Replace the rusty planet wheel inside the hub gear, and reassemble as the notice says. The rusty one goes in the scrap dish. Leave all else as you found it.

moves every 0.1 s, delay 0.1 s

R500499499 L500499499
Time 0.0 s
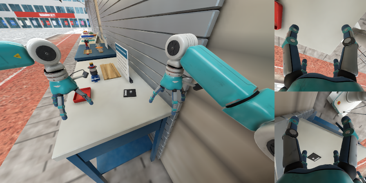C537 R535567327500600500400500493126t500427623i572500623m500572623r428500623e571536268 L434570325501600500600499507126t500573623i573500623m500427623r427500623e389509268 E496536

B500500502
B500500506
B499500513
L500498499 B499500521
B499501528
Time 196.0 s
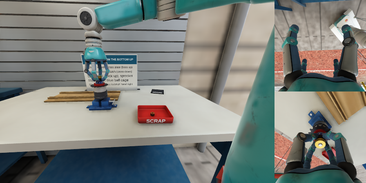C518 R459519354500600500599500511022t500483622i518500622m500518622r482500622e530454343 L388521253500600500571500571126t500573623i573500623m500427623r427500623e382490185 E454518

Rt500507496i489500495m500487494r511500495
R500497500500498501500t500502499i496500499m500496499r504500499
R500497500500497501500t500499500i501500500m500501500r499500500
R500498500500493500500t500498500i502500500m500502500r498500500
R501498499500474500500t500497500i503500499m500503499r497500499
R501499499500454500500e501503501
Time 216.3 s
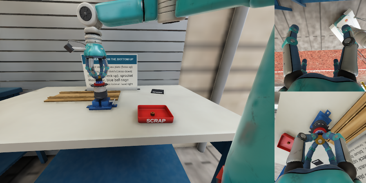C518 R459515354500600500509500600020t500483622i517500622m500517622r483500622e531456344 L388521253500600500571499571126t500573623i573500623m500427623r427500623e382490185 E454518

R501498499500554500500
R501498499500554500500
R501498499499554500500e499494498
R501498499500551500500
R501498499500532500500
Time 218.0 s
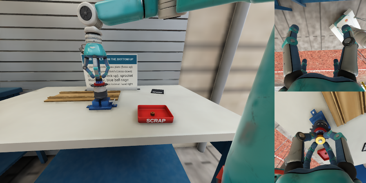C518 R459515354500600500593500536028t500479623i520500623m500520623r480500622e531453343 L388521253500600500571500571126t500573623i573500623m500427623r427500623e382490185 E454518

R500499500500443500500t500499500i502500500m500502500
R501499499500444500500t500498500i502500500m500502500r498500500
R501499499500444500500i502500500m500502500
R501498500500443500500r499500500e501504501
R501498499500443500500r499500500
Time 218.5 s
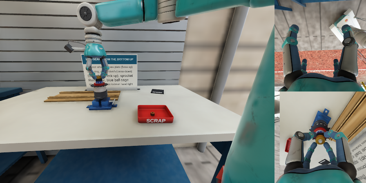C518 R459515354500600500516500599032t500477623i523500623m500523623r477500622e531456344 L388521253500600500571500571126t500573623i573500623m500427623r427500623e382490185 E454518

R500498499500444501500r499500500
R500499499500443501500r499500500
R501499500501443500500r500500501e500504501
R501499499501444500500
R501498499500444500500e500501500
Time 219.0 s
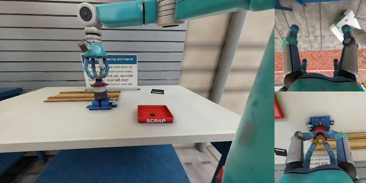C518 R459515354500600500423500563033t500476623i523500623m500523623r476500623e532459345 L388521253500600500571500571126t500573623i573500623m500427623r427500623e382490185 E454518

R501499499500444500500
R500498500500444500500
R501498499500443500500
R501499499500443500500e500502500
R501499500501444501500
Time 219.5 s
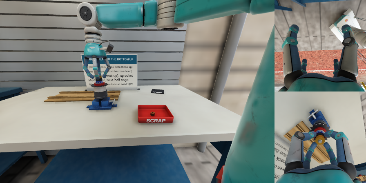C518 R459515353500600500406500465033t500476623i523500623m500523623r477500623e531461345 L388521253500600500571499571126t500573623i573500623m500427623r427500623e382490185 E454518

R500498500501443501500
R501498499500443500500
R501498499500443500500e499503501
R501499499500444500500
R501498499501443500500
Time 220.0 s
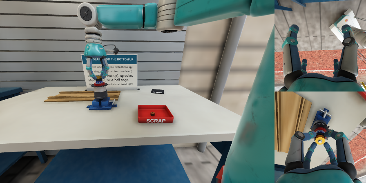C518 R459516354500600500483500401033t500476623i523500623m500523623r477500623e532463346 L388521253500600500571500571126t500573623i573500623m500427623r427500623e382491185 E454518

R501500499500447500500e500503500
R500498500500467500500
R500498500500488500500
hold
hold
